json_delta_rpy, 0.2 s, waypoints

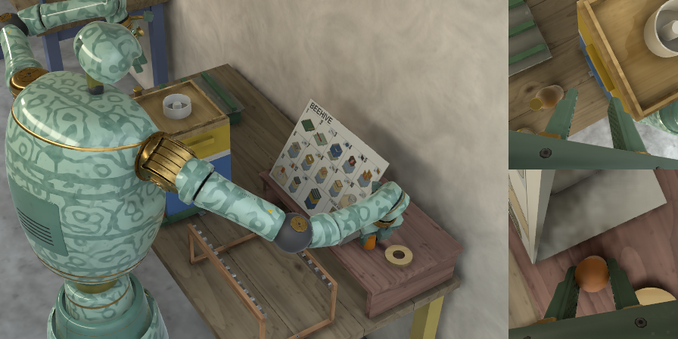R 489 -552 149, 18 29 -94, 86 -52 0, 33. L 471 256 383, 17 -30 -94, -87 -50 0, 37. Base. Camera -912 -1278 1664, 60 48 -64, 62 -78 0

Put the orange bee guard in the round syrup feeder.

{"right": {"position": {"x": 0.0, "y": 0.0, "z": 40.0}, "rotation": {"roll": 0.0, "pitch": -0.2, "yaw": -0.7}, "grip": 0.24}, "left": {"position": {"x": 0.6, "y": 0.0, "z": -0.9}}, "base": {"forward": 0.1, "left": -0.1, "turn_left": 0.0}}
